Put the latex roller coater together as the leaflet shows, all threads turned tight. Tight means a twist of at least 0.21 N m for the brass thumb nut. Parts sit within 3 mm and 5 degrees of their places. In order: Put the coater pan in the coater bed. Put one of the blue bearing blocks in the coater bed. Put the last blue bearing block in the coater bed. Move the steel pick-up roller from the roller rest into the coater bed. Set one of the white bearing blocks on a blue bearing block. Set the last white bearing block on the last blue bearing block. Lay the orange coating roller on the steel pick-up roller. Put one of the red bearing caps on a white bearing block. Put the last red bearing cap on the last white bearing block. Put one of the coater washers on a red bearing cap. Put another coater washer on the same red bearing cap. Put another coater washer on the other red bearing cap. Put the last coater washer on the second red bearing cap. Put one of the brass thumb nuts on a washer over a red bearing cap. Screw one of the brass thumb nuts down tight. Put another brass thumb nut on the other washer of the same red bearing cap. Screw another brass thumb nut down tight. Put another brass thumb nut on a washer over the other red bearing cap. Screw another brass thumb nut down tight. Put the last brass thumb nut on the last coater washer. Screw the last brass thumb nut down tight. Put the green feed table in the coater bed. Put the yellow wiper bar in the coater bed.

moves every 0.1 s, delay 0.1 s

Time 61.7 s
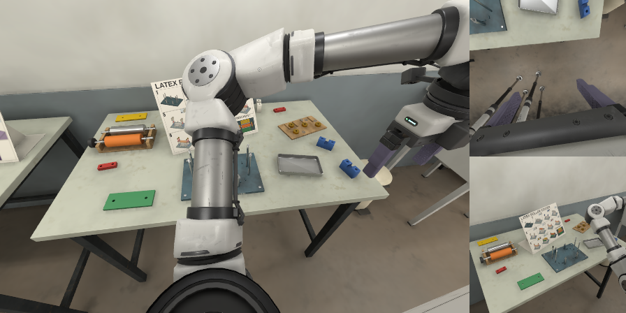C546 R578565311499600500597501526110e494531328 E485545

hold
R499506507500497500500
R497516517500491500500
R495527529500485500500
R493534537500481500500
R492538541500479500500
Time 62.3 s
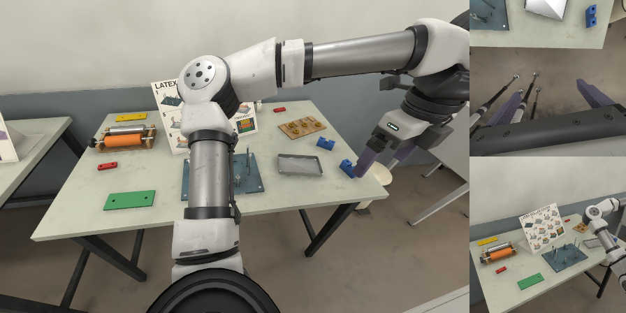C546 R576574321499600500590501543110e489535329 E485545

R492538542500479500500
R493538542500479499500
R493538542501479499500
R492539542501479500500
R492539542500479500500
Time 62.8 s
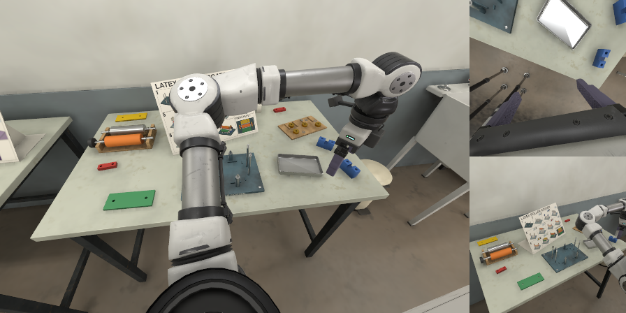C546 R573594343500600500568500573110e484544332 E485545

R492539542500478500500
R492538542501478500500
R492538541501479500500
R493538541501479500500
R493538541500479500500
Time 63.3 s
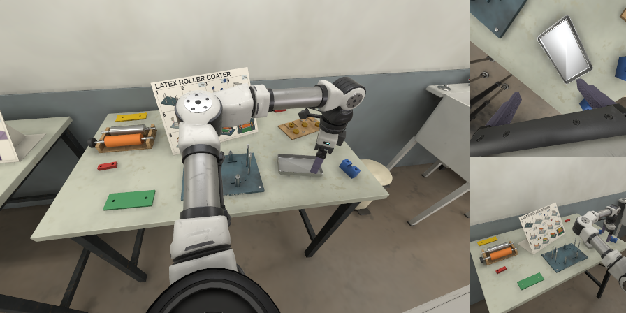C546 R569614364500600500536501593110e484553335 E485545

R493536540500480500500
R494531534501483499500
R495524526501487500500
R497515515501492500500
R499506507
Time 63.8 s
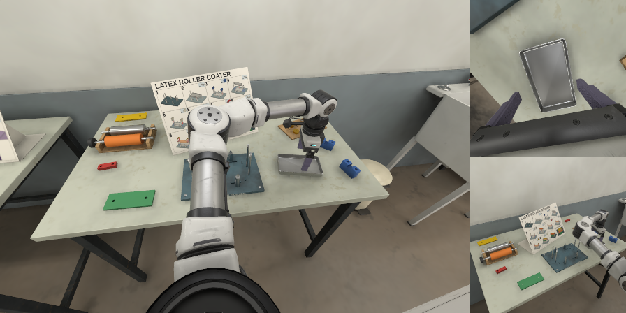C546 R566628379500600500510500599110e487561337 E485545

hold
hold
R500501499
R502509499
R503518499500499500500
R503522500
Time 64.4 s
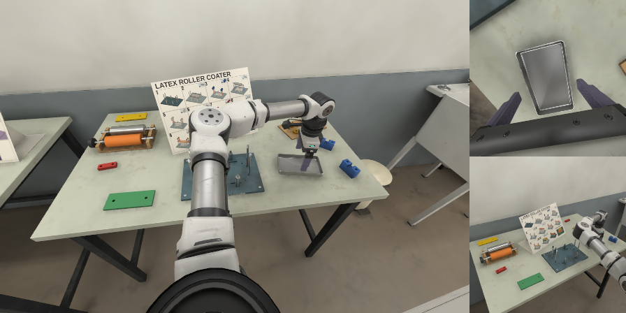C545 R567630379500600500510500600110e488563337 E485545

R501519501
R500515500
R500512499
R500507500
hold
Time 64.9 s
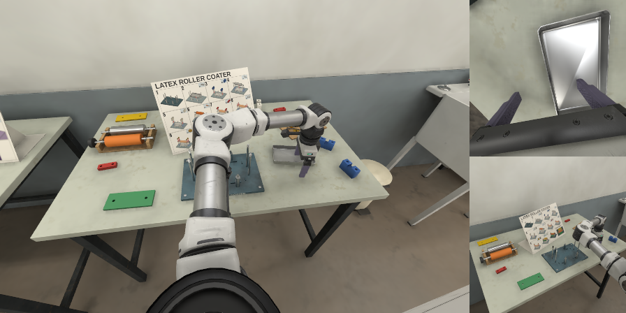C546 R567639379500600500509500600110e488567338 E485545

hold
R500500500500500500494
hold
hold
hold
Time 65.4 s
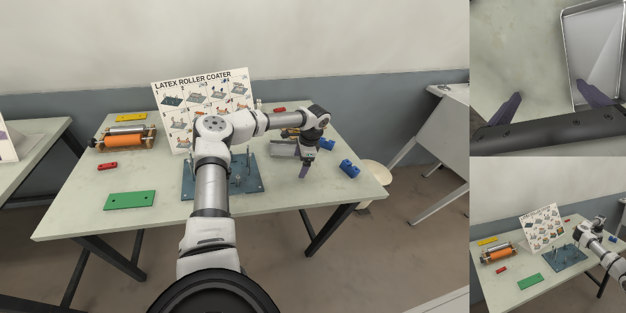C546 R567639379500600500509500600105e488567338 E485545

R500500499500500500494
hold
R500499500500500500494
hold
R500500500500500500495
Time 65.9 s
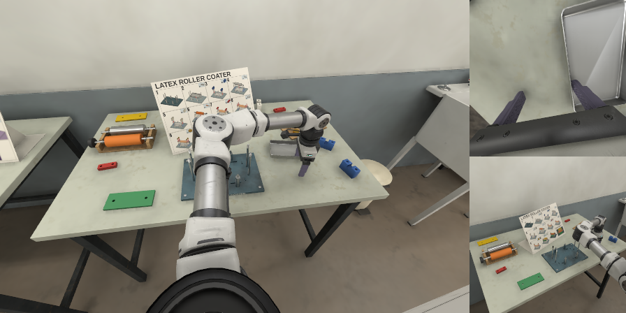C546 R567639379500600500509500600092e488567338 E485545

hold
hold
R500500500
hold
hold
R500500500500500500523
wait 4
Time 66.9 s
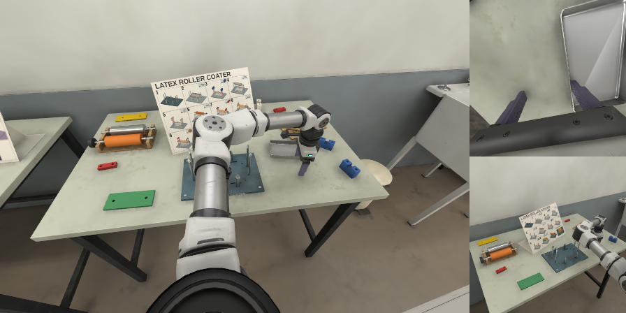C546 R567639379500600500509500600098e488567338 E485545

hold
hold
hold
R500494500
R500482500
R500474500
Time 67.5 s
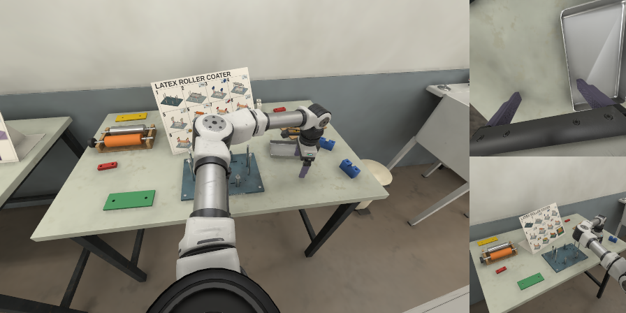C546 R567636379500600500509500600110e488565338 E485545

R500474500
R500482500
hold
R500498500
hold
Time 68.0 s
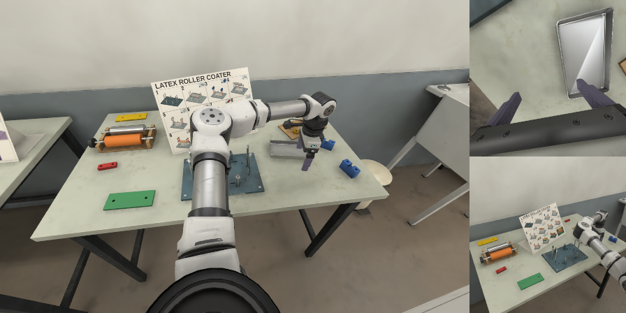C546 R567628379500600500509500600110e488561337 E485545

hold
R497501514
R493501529
R489501542
R489501545
R490501540
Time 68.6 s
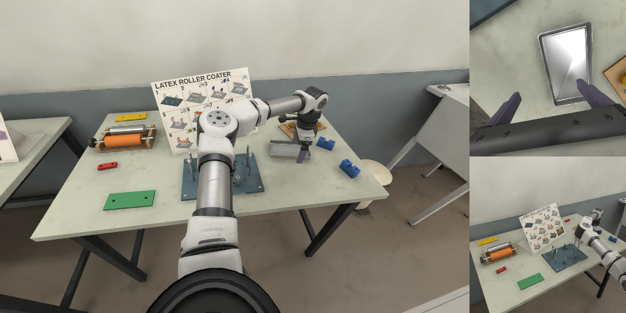C546 R563628394500600500509500600110e493564338 E485545

R492501531
R495500517
hold
hold
R501513501
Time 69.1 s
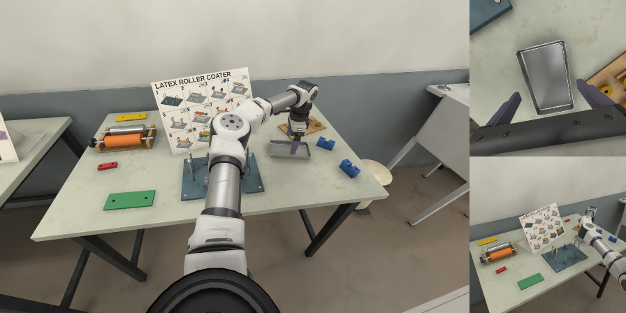C546 R561629402500600500509500600110e498566338 E485545

R502525501
R502528500
R501520500
R500511500
hold
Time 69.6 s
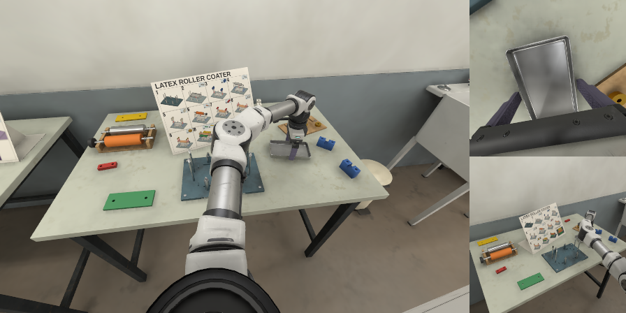C546 R562638402500600500509500600110e499570338 E485545

hold
R500499500500501500494
hold
hold
hold
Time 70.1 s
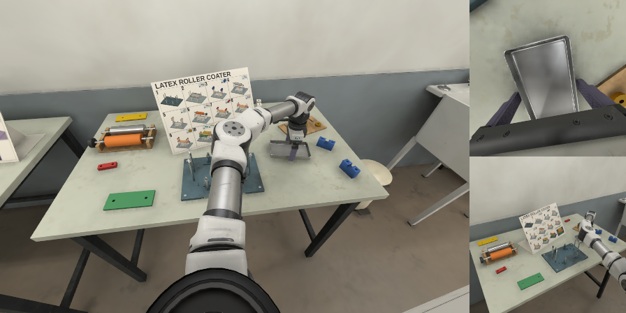C546 R562639402500600500510500600104e499571338 E485545

R500500500500499500494
hold
R500500500500500500494
hold
hold
hold
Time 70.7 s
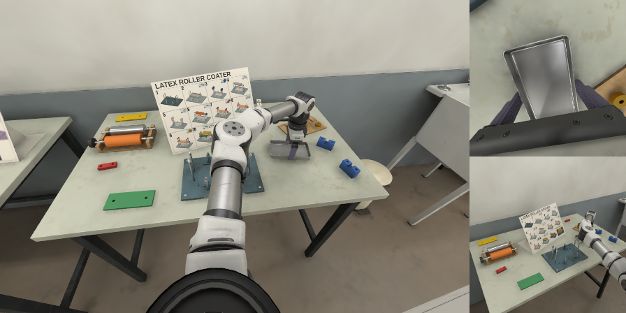C546 R562639402500600500509500600100e499571338 E485545

R500484500
R500466500
R499449500
R496445498
R488445494
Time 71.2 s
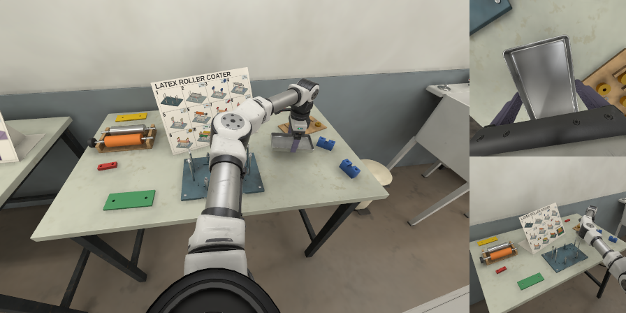C546 R561622402500600500509500600100e498562338 E485545

R477450490500499500500
R464461484500497499500
R455472480499495499500
R449483477499495500500
R448488477499495500500
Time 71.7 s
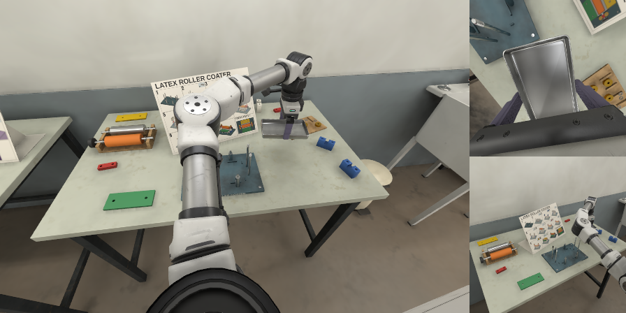C546 R546604395501600500505500600100e482552335 E485545

R447492476499496500500
R446492476499496500500
R446493476500496500500
R446492476500495500500
R446493476499495500500
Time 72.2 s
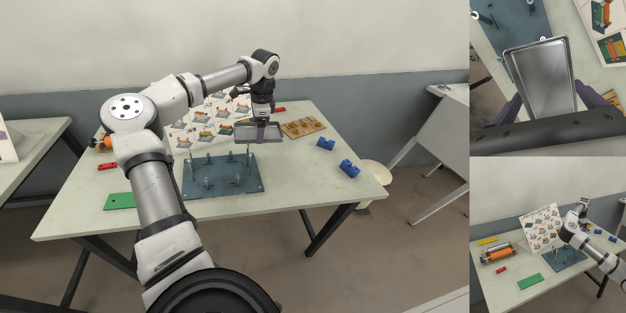C546 R516600382501600501496499600100e450546320 E485545

R446494476499495500500
R447498477499495500500
R449504477500495500500
R459520481500496500500
R471534487
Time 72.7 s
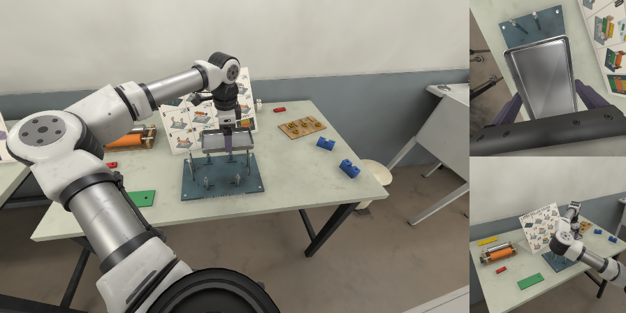C545 R491601370501600501488499599100e430546303 E485545

R485539494499500501500
R495533498
R500522500
R500512500
R500504500
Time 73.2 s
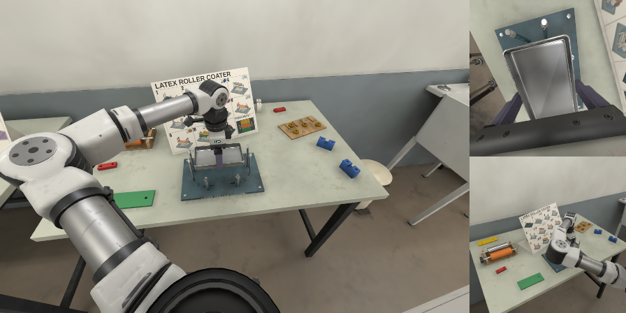C546 R487616369500600500488500599100e427553302 E485545

R500501500
hold
hold
R502509499
R504521498
R503533498499500501500
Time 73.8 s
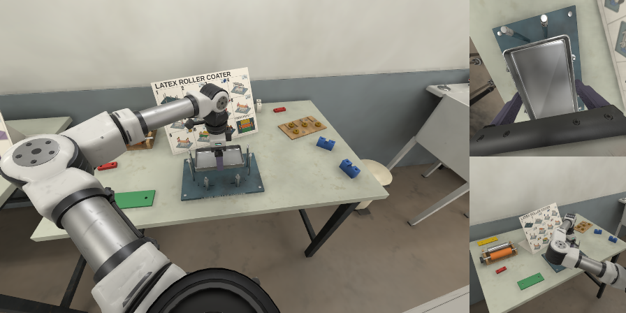C545 R488620368500600500488500599100e427555303 E485545

R502536499
R501531499
R500523499
R500516499
R500512500
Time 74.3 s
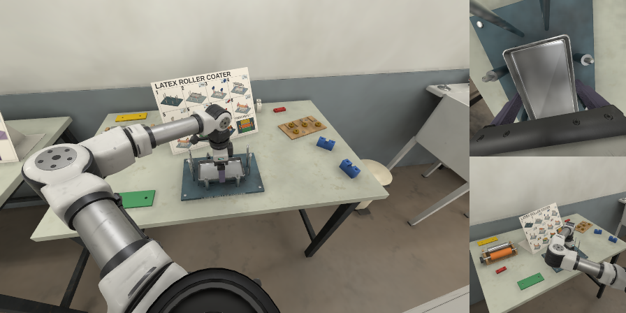C546 R488634368499600499488501599100e427561305 E485545

R500507500
hold
R499501500500500500500
hold
hold
R500501500500500500510
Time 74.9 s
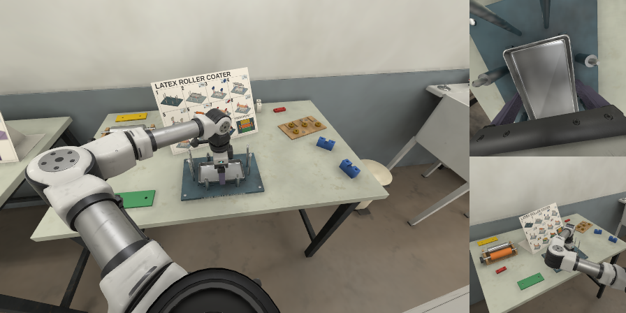C545 R488636368499600500488500599100e427562305 E485545

hold
hold
hold
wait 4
R500490500
R500479500
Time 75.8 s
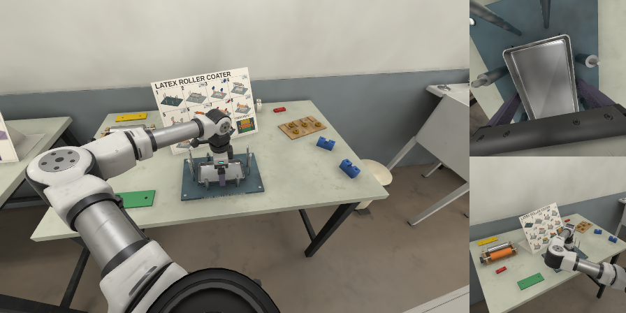C546 R488636368499600500488500599110e427562305 E485545

R500468500
R502461500
R510455504
R520453507499498500494
R535460512499490500500
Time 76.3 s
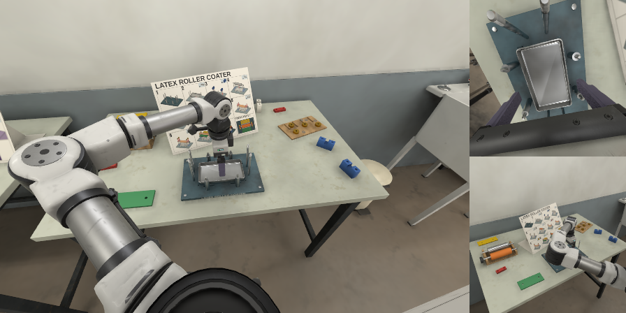C545 R491618369499600500488500599110e430552305 E485545

R546470516500481500500
R553479518500478500500
R554484518500478499500
R554487518500478499494
R552491518501478500500
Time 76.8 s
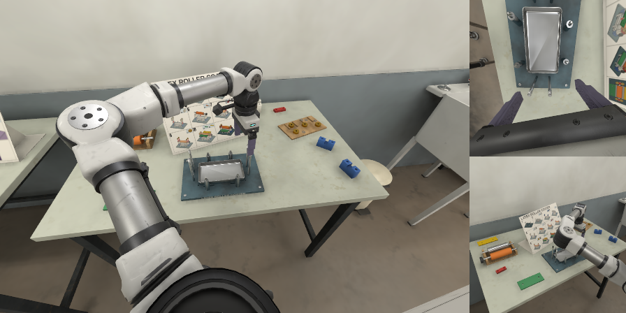C546 R515604377500600498456501590098e450545320 E485545

R540500514501486500494
R526509509
R511510505500499499494
hold
hold
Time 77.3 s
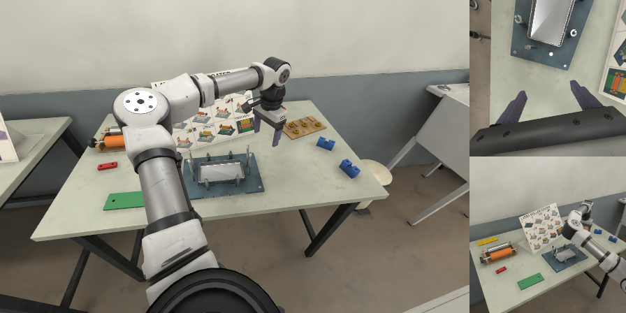C546 R530606382500600499442501581086e460546326 E485545

hold
hold
B501500499
B509496492
B523491479
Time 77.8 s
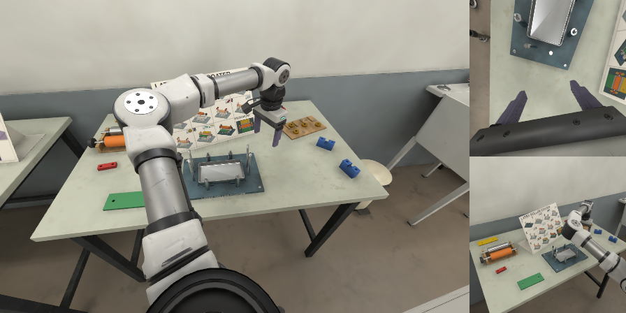C545 R529605383500600499442501581086e460546326 E485545

B537484466
B545481459
B544481460
B535486469
B519492483
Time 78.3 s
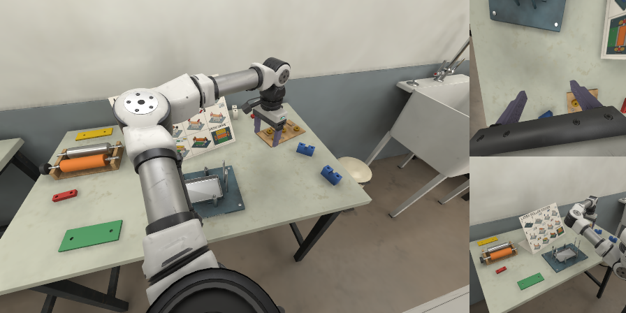C546 R529606382500600499442501581086e460546325 E485545

hold
hold
hold
hold
hold
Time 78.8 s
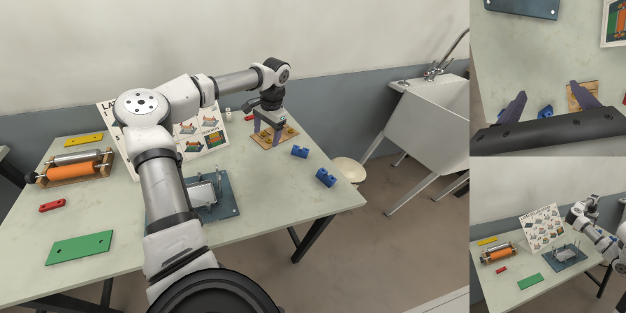C546 R529606382500600499442501581086e460546326 E485545

hold
R513505504500495500500
R528512510500491500500
R542518514500487500500
R546520515500484500500
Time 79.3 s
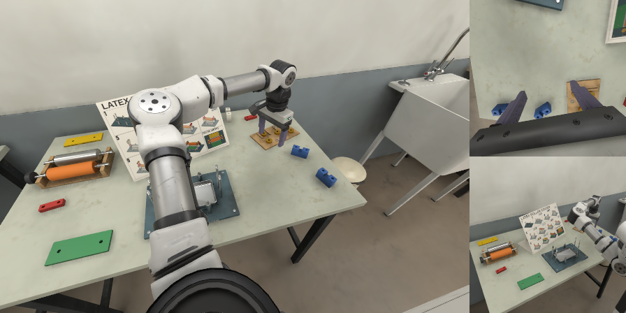C546 R539610386500600499433501575086e469548330 E485545

R549520516501483500500
R549520517501483500500
R549520516501484500500
R546519515501484500500
R539516513501487500500
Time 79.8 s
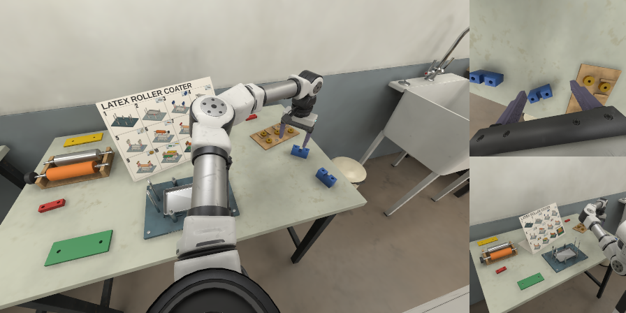C546 R563620394500600499415500552086e494556337 E485545

R528512510501490500500
R515507506
hold
hold
R500500500
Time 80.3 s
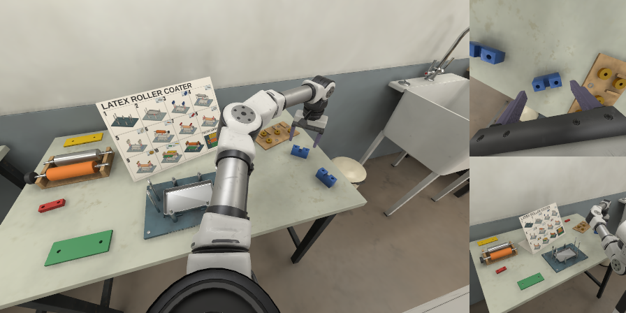C546 R571623396500600500410500544086e504559337 E485545

hold
R501506500
R503517501500499500500
R503524501
R502522501
R500514501
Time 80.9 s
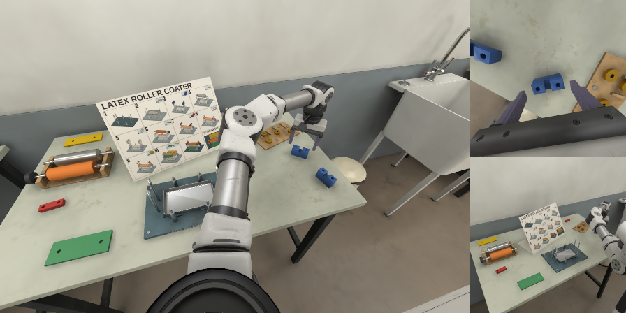C546 R572630397500600500410500544086e505563337 E485545

R500506500
hold
R500500500
R500500500500500500469
hold
